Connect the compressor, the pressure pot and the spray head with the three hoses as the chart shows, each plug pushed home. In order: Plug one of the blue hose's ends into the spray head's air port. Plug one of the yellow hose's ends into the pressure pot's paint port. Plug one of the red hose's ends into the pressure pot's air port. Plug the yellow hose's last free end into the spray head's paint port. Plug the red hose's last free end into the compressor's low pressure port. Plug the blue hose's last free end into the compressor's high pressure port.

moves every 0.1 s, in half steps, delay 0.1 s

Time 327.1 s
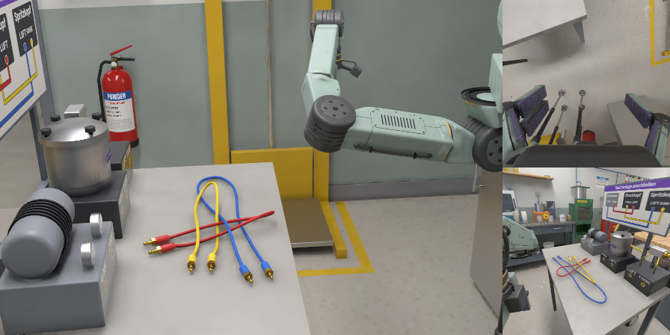C523 R546629643500600500524500597120e537606562

hold
R500494500
R500482500e500482500
R500472500e500470500
R500472500e500470498
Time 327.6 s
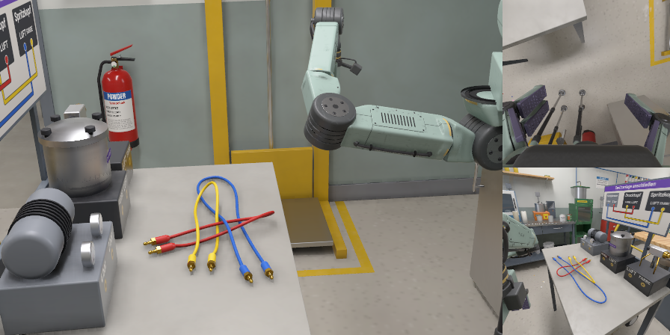C523 R546626643500600500524500597120e538605562

R500486500
hold
R500500500
hold
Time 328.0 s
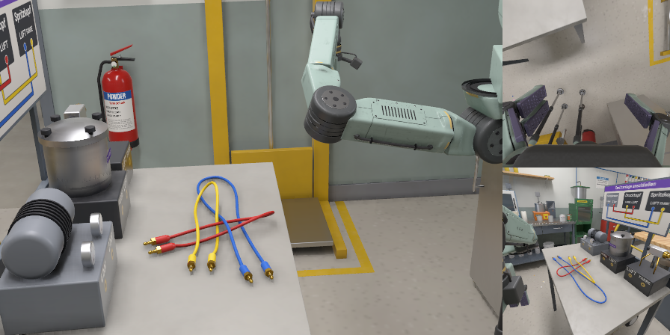C523 R546624643500600500524500597120e538601562

hold
B503500502
B512502510
B526504522
B541506535
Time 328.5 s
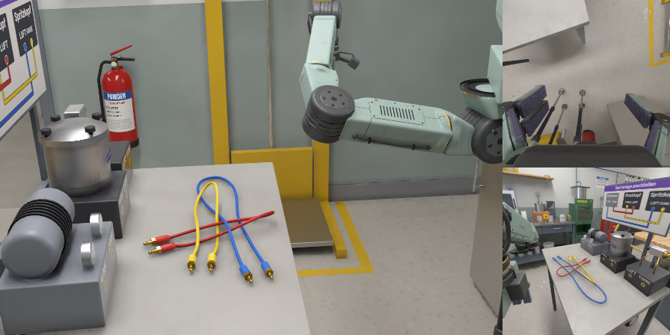C523 R542623641499600500523500597120e536601561

B552508545
B558510550
B563511553
B560511551
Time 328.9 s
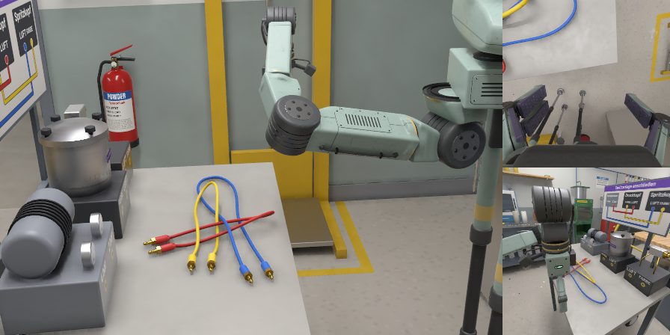C523 R510624624500600500510500600120e517601545

B555509547
B547508541
B535505531
B520503518
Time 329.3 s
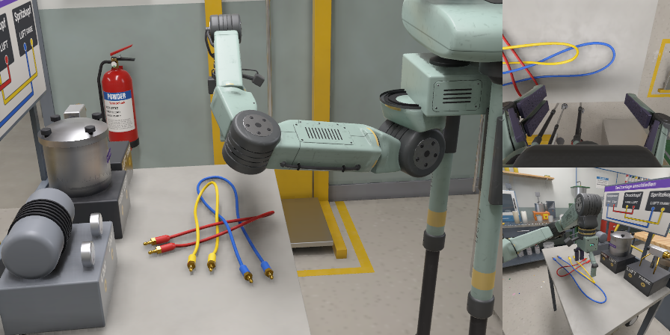C523 R480624602500600500496500600120e496601523

hold
hold
hold
hold
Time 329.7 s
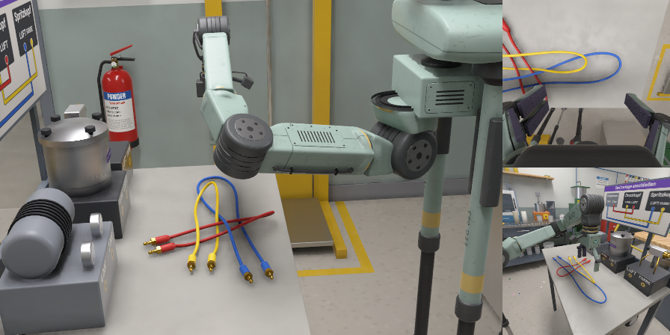C523 R477624598500600500495500600120e492601518

hold
hold
hold
R503504482500490500460e512488479
R506508462499480502460e531470450
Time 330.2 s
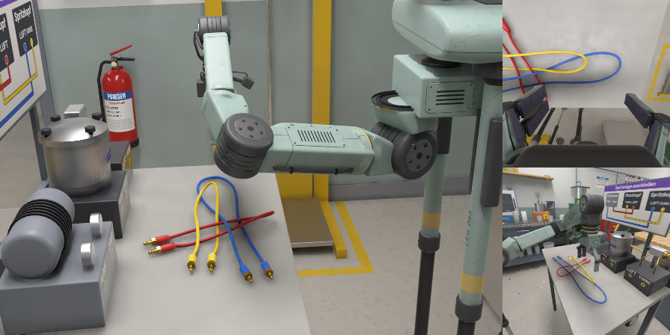C523 R477624598500600500494500600120e492601518

R509512444499470502460e549452431
R511514439499464502460e563442424
R511514432500460500460e567450425
R511514432500462500460e558476435
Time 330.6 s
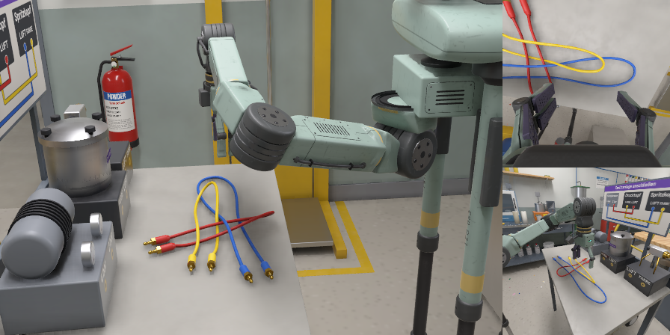C523 R478627587498600499472500596096e501592505

R511514432499462502460e550496441
R511516432499462502460e549504445
R511514432499462502460e549504449
R511514432498462499465e551502452
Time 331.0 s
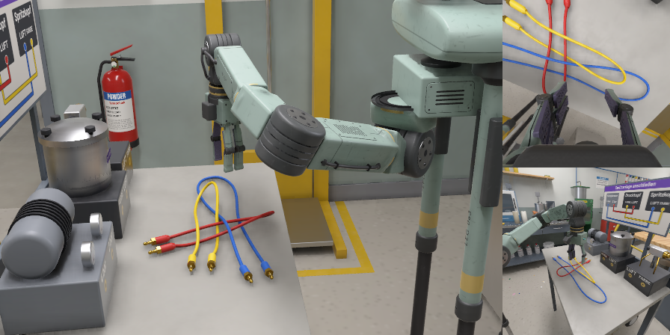C523 R481630573497600499446499584060e513590493

R511516432498462499500
R511516432498462501500
R511516432498460501500
R511514430498460501500
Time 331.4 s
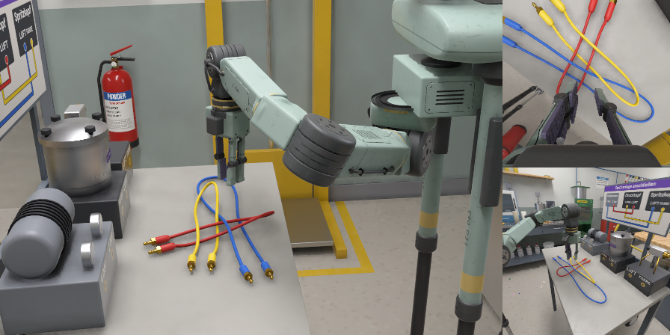C523 R483633559497600497425499567029e524591483

R511514430498462499500
R511514432498462499500
R511516432498462499500
R510516434498462501500
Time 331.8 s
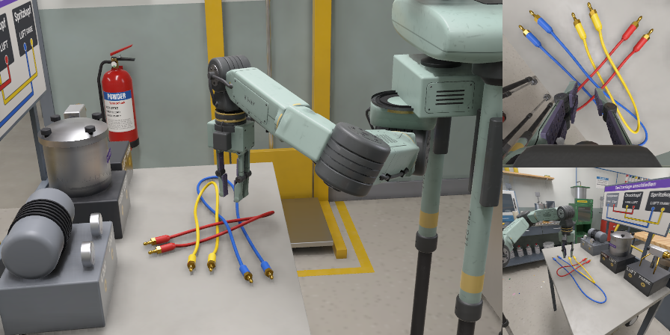C523 R485636544498600496410500543029e536592475

R513516433498462501500
R513514433496462501500
R511514432496462499500
R511516432498462499500
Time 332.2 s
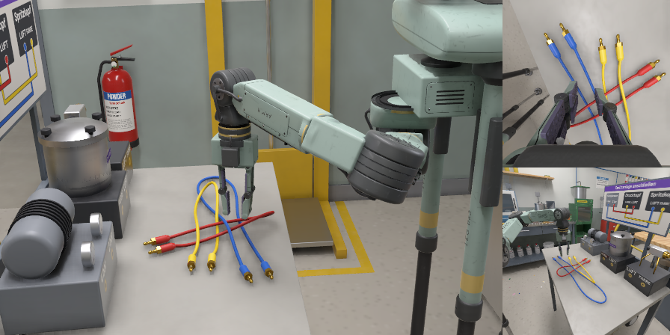C523 R488639530498600493401500517029e548593470

R511516432498462499500
R510516434498462499500
R512518437498462499500
R511522439498462499500
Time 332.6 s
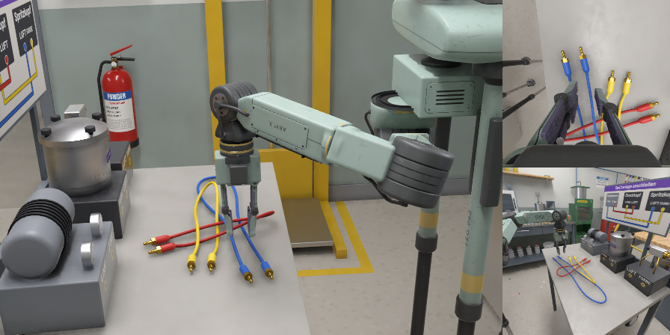C523 R490643516501600493401500489029e559595467

R507524452496470499500
R505522468498478499500
R502514484498486499500
hold
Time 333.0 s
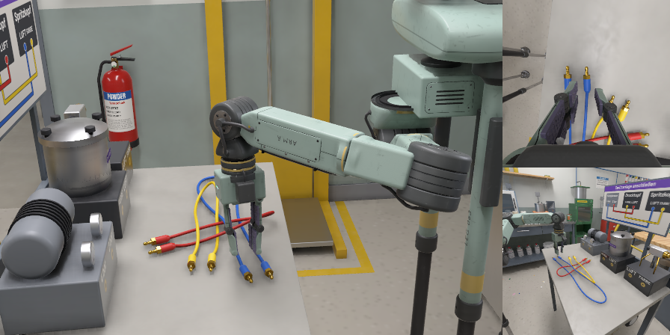C523 R491647507503600492405500469029e566596466

R500500500
hold
R500504500
R497524503499500502500
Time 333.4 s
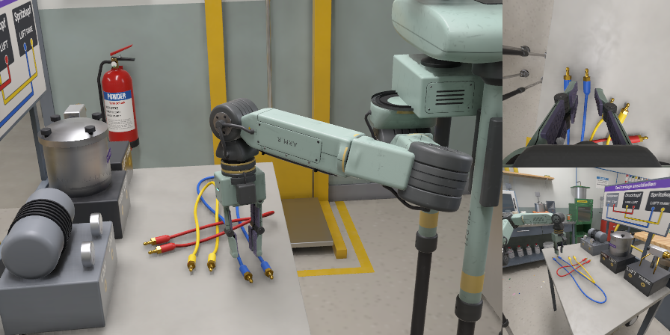C523 R491648507503600491405500468029e566596465

R496548507499498502500
R496556505
R498548501
R501528498
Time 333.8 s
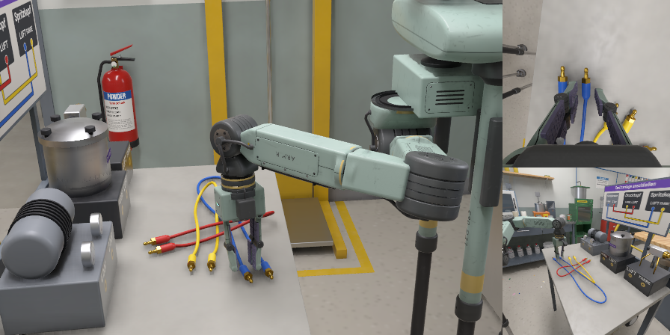C523 R491657508503600491406500467029e565600465

hold
hold
hold
R500502500500500500471
hold
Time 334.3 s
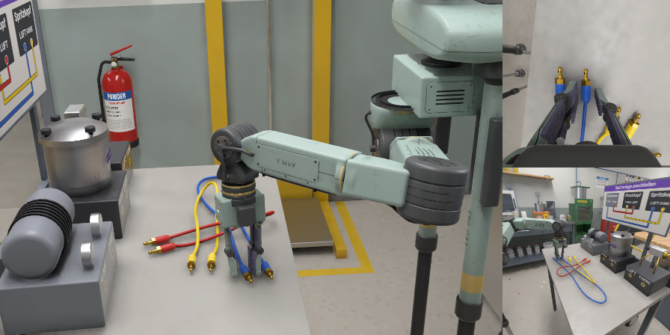C523 R491659508502600491406499467029e565601464

hold
hold
R500500500
hold
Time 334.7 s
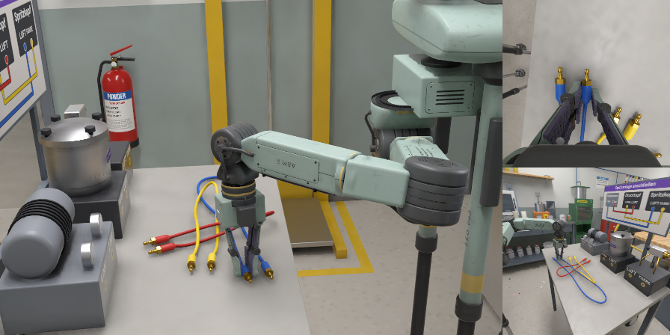C523 R491659508503600492406500467015e565601464

hold
hold
R500486500
R500464500500502500500
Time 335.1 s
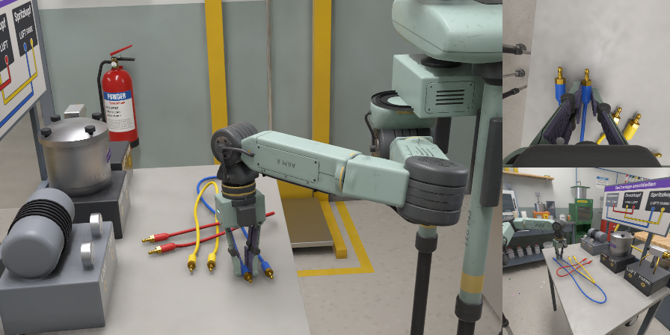C523 R491659508502600491406499467015e565601464

R501438498500506500500
R500416500500506500500
R500406500498506499500
R500406500499508498500
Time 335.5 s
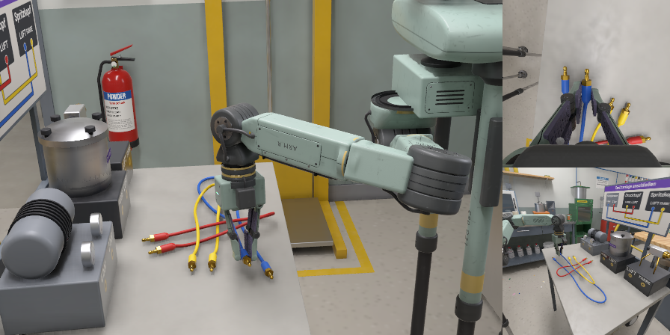C523 R491647508502600491405499470015e566596466

R500414500501508498500
R500430500
R500460500500502500500
R500482500
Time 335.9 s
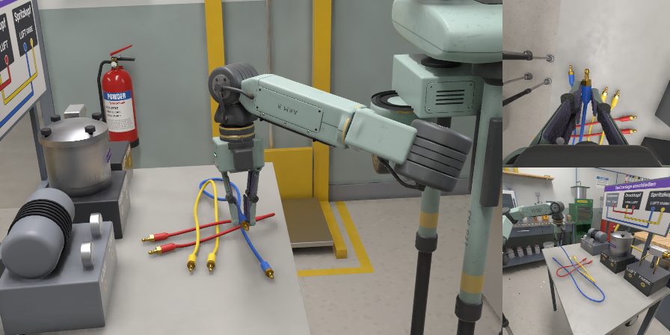C523 R491630508502600491403500474015e565588468

hold
hold
hold
hold
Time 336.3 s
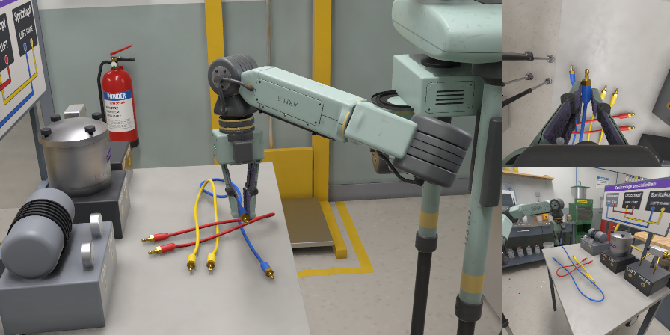C523 R491628508502600491403500475015e565587468

hold
hold
hold
hold
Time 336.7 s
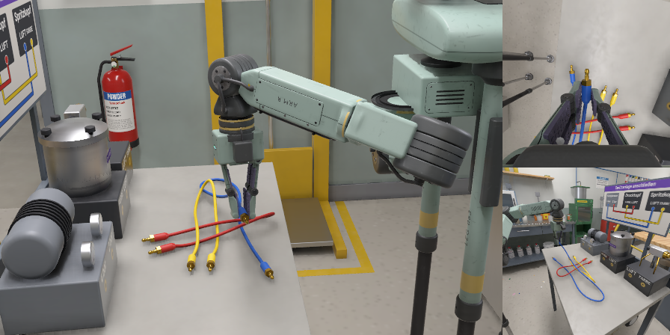C523 R491628508502600491403500475015e565587468

hold
hold
hold
hold
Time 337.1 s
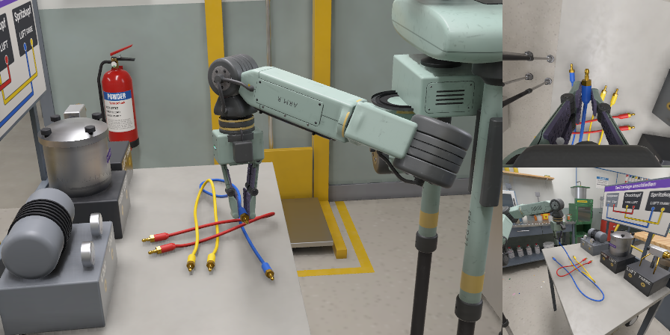C523 R491628508502600491403499475015e565587468

hold
R492474512500508500500
R484448527500518500500
R472442546500530500500
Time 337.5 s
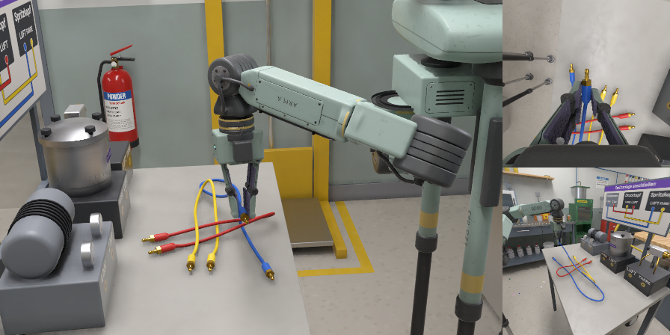C523 R490626508502600491403499476015e565586469

R465456559500536500500
R458468569502538501500
R459474572502538501500
R459476574500540500500
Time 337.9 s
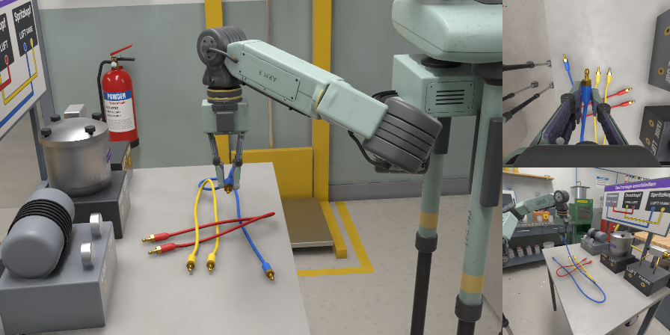C523 R484616520500600490400500500015e553582473

R457478571500540500500
R457478573500540500500
R457478571502540501500
R457478573502540501500
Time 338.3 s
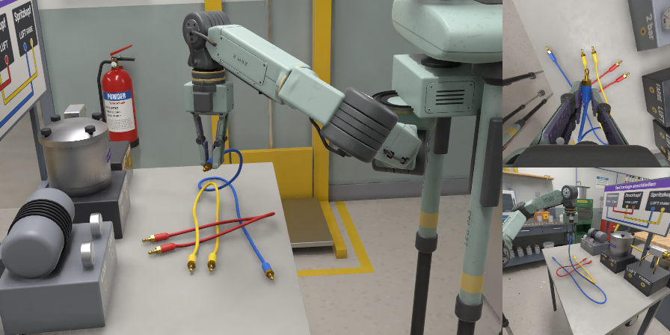C523 R475611535498600491404500528015e537579480

R457478573502540501500
R457478573499540502500
R459480574499540502500
R457482579502540501500
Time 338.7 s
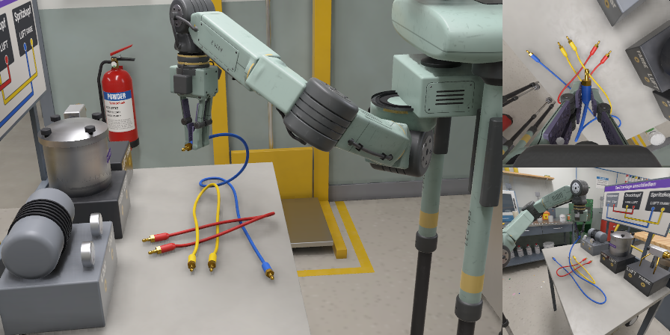C523 R466607550496600492416501554015e524577490

R453486585502540501500
R452492588501538502500
R451496594501540502500
R452498597500538500500
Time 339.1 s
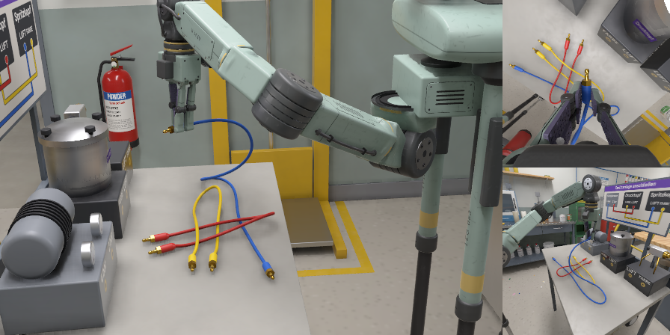C523 R456604567494600494435500576015e511577503

R449500600500540500500
R449502602501540502500
R450506598501538502500
R453526593501536502500
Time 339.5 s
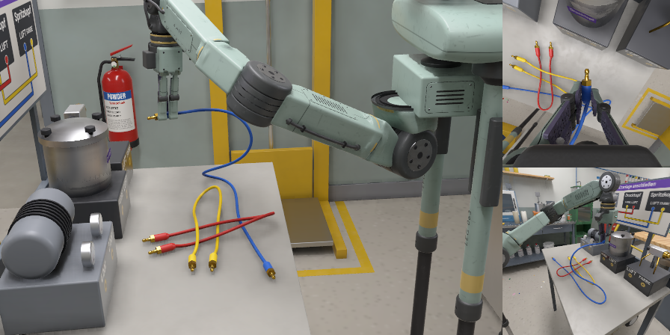C523 R446603587493600496459501591015e499577522

R458554584501532502500
R466584561501524502500
R477600539502516501500
R483608524502512501500
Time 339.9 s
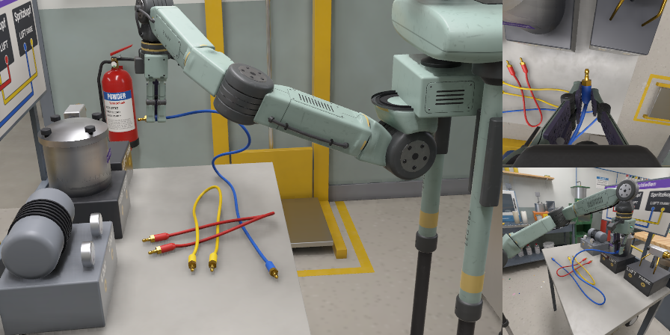C523 R438613604492600498481501598015e492583536

R486610521502510501500
R486610521499510502500
R484604520500510500500
R475582516500508500500
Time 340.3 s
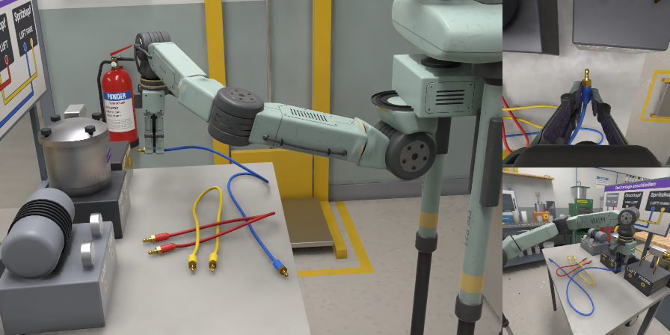C523 R434636609492600499489500599015e489594536

R468552510
R478524504
R491508502
hold
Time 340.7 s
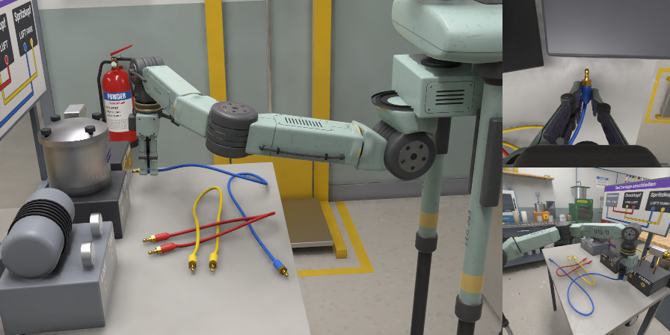C523 R429648612492600499493500600015e486600539

hold
hold
hold
hold
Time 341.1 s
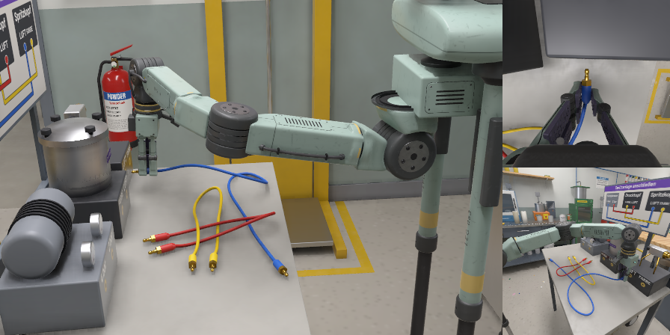C523 R429648612492600499493500600015e486600539

hold
R490498499500504500500
R480498497
R476498495
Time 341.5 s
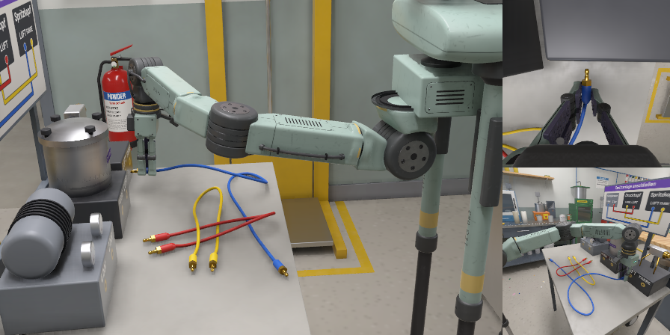C523 R428648612492600499494500600015e486600540

R476500497
R478500498
R477500500501502502500
R477498502
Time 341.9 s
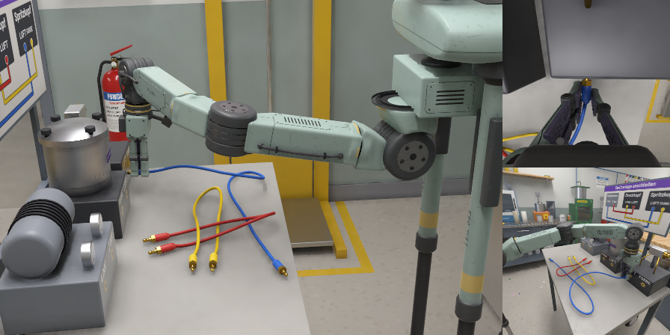C523 R424648611493600499494501600015e486601543

R477496502
hold
hold
R489498503
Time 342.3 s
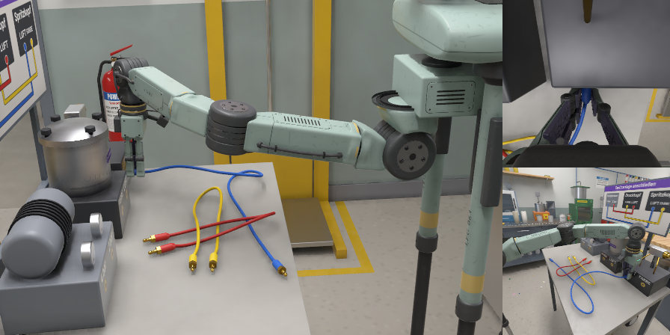C523 R421648610494600499495501600015e486601545

hold
R493498504501500504500
R499498502
R506498502
R508498500
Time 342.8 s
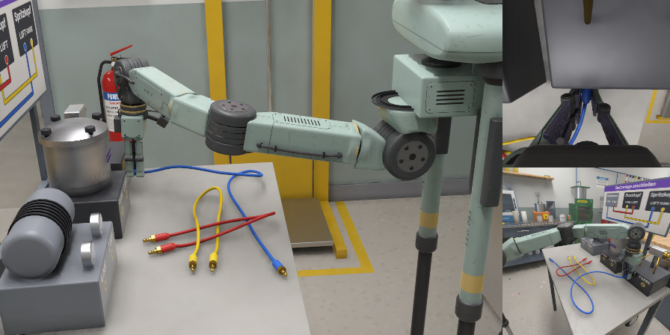C523 R421648610492600499494500600015e486601545

hold
hold
R508496502501500498514
hold
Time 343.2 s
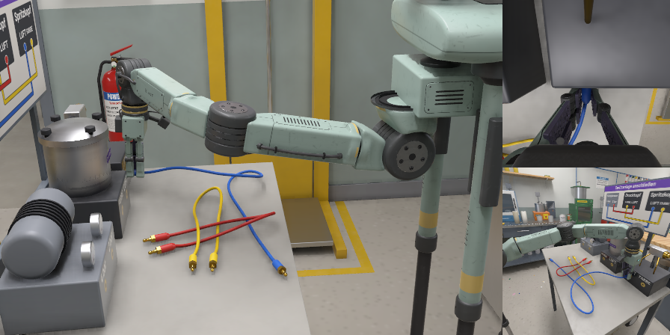C523 R421649610491600500495500600015e486601543

R506498502
hold
hold
hold
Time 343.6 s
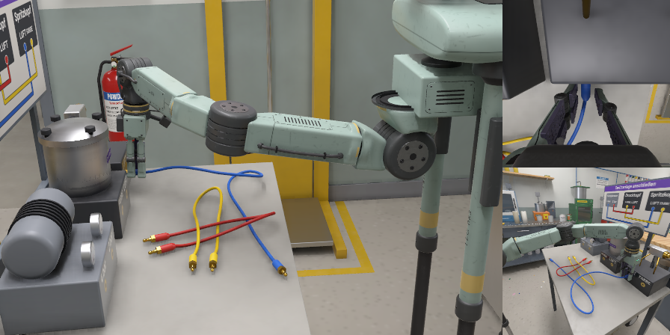C523 R422648611492600500495500600029e486601543

R502494501
R507470498500496500500
R513444491500490500500
R524442465500478500500
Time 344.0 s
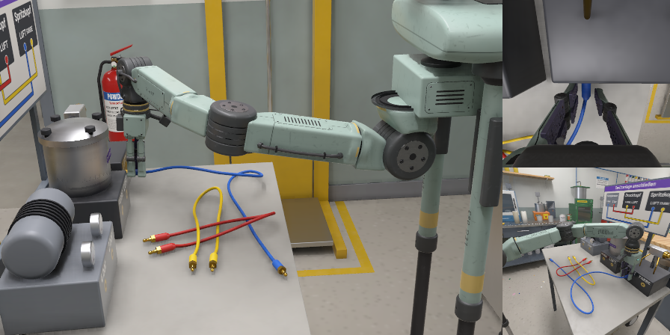C523 R423646611492600500494500600029e486600543

R534462437500468500500
R540482418500462500500
R542494410500460500500
R539500411499460498500
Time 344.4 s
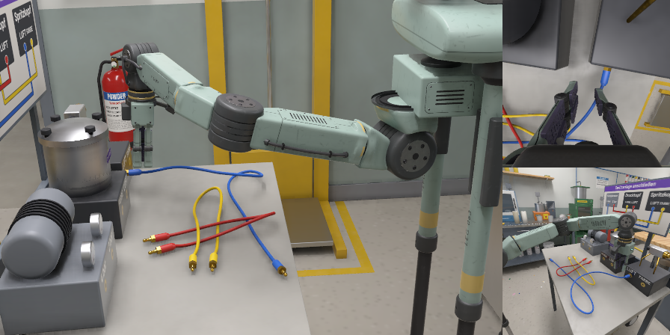C523 R429638600491600498474499597029e489594531

R540502409499458498500
R540502409501458498500
R540500409501460498500
R539500411499460498500
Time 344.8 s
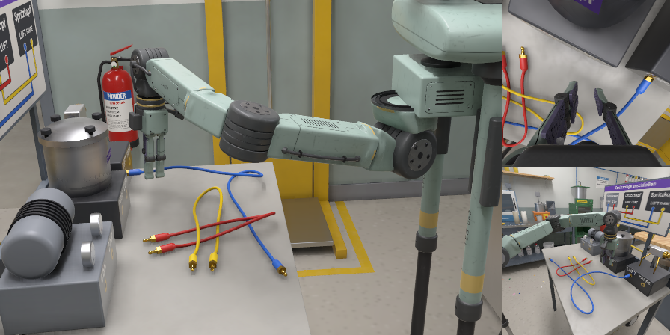C523 R437638581492600496447499585029e497593513

R540500409499460498500
R540502409500460500500
R540500409500460500500
R539500411499458498500
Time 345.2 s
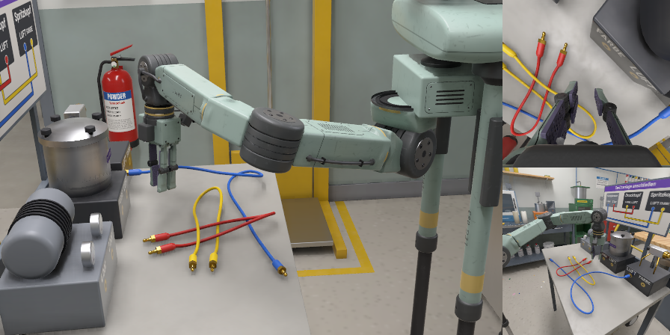C523 R445638563493600494426499567029e507592498

R537500411499458498500
R537502413501460498500
R539502413501460498500
R539502411499460498500
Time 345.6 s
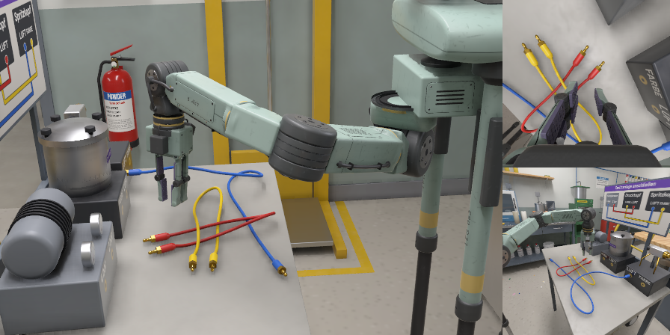C523 R453638544496600492409499542029e519591486

R536506415498460499500
R534522424500460500500
R528536437500462500500
R518544457499468498500
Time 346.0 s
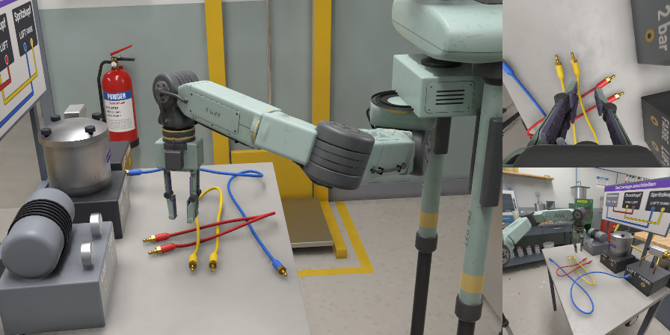C523 R461640527498600492401499514029e533592477

R511542474499476498500
R505526489500486500500
hold
hold
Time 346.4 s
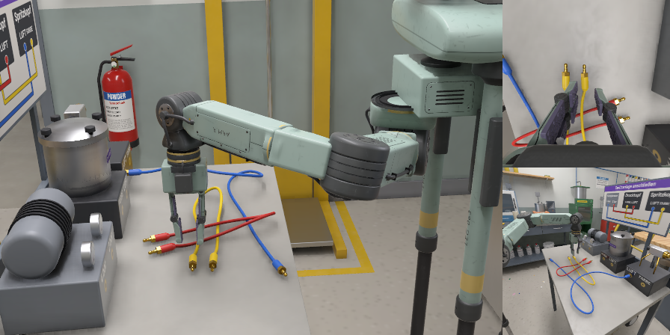C523 R464647521500600491400500496029e537595474

hold
R502524499498498499500
R505548497496498499500
R505558497496498499500
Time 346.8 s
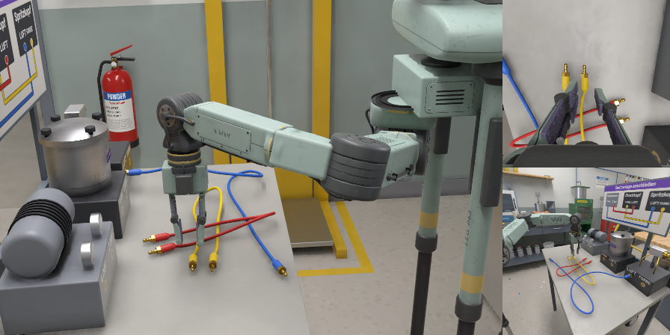C523 R464649520500600491400500495029e537595474

R503546497
R502526499
R501510498
hold
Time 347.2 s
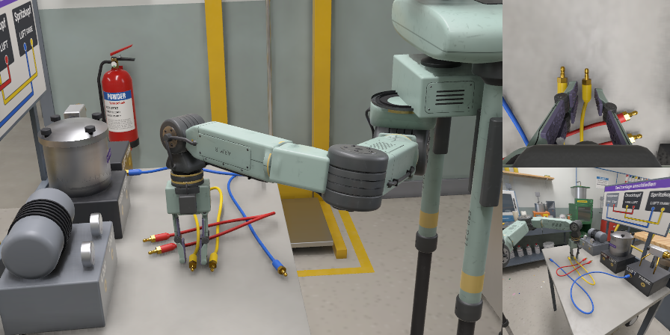C523 R465658520501599489400500494029e537599473

hold
R500498500500500500471
hold
R500500500
hold
